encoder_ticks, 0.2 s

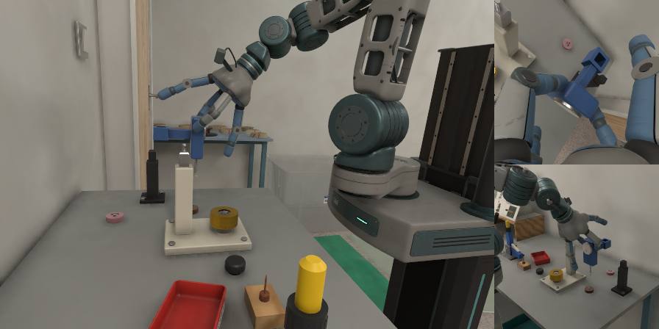R joints -34 99 -13 132 -43 32 58, 507 -94 211, 65 -2 -76, -1 -100 2, 43, tips 0 -29 156, 97 0 156, 0 32 157, -98 0 156. Torso joints 533. Base. Camera 564 603 297, -24 -94 -25, -97 23 6
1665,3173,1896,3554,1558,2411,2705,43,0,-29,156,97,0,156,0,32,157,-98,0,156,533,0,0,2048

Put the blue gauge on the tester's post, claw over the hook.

1607,3195,1807,3591,1559,2445,2756,28,0,1,140,97,0,156,0,-11,130,-97,0,156,533,0,0,2048
